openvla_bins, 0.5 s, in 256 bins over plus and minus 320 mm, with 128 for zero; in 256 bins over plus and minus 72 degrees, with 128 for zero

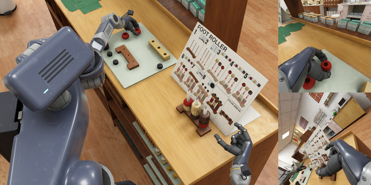R 318 140 1069, -49 -65 59, 87 -44 24, 50, tips 15 3 124, 15 91 125, 6 44 75, -10 40 66, -21 39 60. L -14 -351 1683, 59 50 64, 1 78 -62, 40, tips 15 -20 124, 23 -74 126, 6 -75 125, -10 -41 65, -21 -39 59. Base. Camera 1972, -10 -62 -78

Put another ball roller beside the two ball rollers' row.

128 128 128 128 128 128 132 128 128 128 128 128 128 128 128 128 128 128 128 128 128 128 128 128 128 128 128 128 54 129 113 123 127 137 126 128 136 125 128 128 127 128 128 127 128 128 128
